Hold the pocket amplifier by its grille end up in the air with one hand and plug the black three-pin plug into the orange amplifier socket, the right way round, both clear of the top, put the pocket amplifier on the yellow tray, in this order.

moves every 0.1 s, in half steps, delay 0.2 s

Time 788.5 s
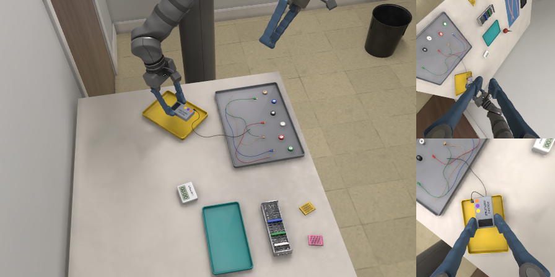C553 R461756472522597487440502420043e502635505 L531682464447569451456428447016e596682560

R494538515
R499524506
R500516502
hold
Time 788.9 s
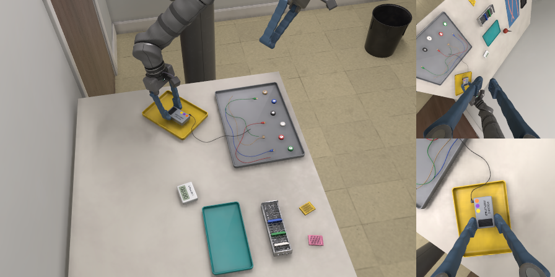C553 R459765476519597485440500420043e504644503 L531682464447569451456428447016e596682560

hold
hold
R500502500498500500517
hold
hold
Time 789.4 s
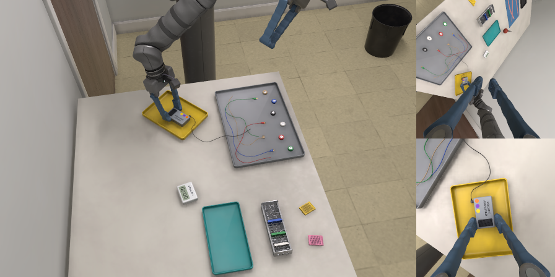C553 R459766477519597485440500420043e504644503 L531682464447569451456428447016e596682560

hold
hold
hold
R500496500
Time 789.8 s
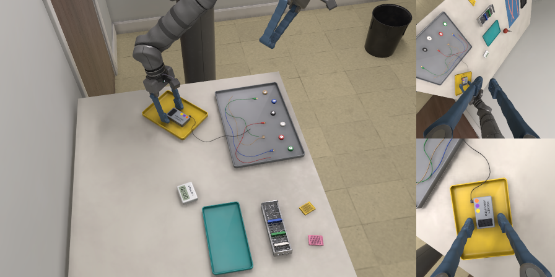C553 R459766477519597485440499420060e504645503 L531682464447569451456428447016e596682560

R500486500
R500466498e491462504
R497442493
R493420486
R488404481
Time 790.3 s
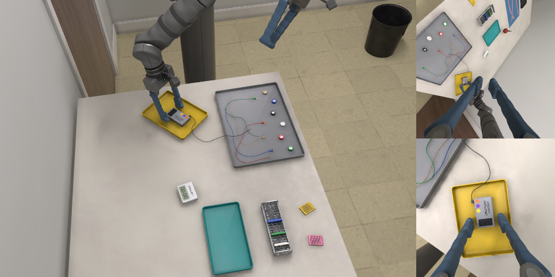C553 R459762476519597484440499420060e503639504 L531682464447569451456428447016e596682560

R486404478e466406521
R488422481e456408514
R491448486e458428505
hold
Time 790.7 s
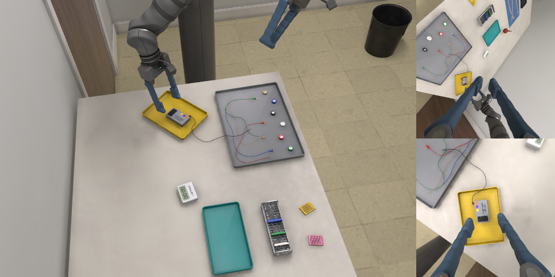C553 R457746473519597484440499420060e498623508 L531682464447569451456428447016e596682560

R499492496
hold
hold
hold
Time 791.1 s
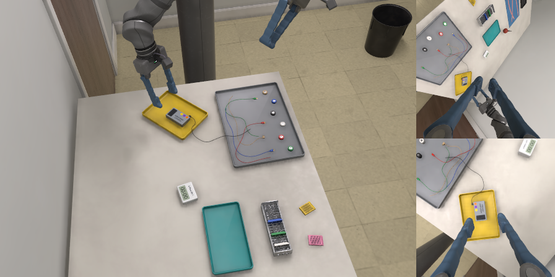C553 R456741472519597485440499420060e495618509 L531682464447569451456428447016e596682560

hold
hold
hold
hold
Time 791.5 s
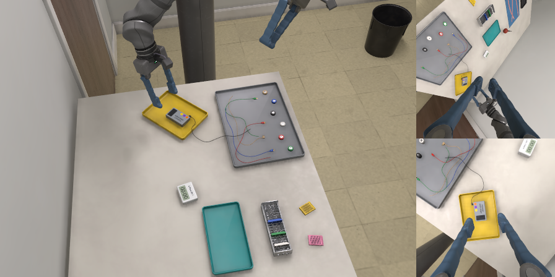C553 R456741472519597485440499420060e495618509 L531682464447569451456428447016e596682560

hold
hold
hold
hold
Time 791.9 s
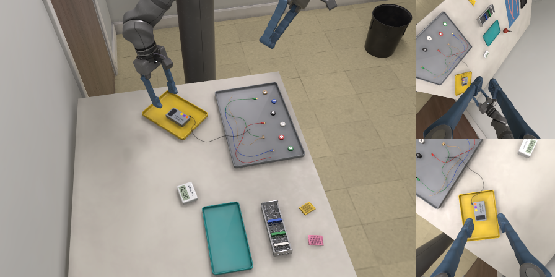C553 R456741472519597485440499420060e495618509 L531682464447569451456428447016e596682560

done
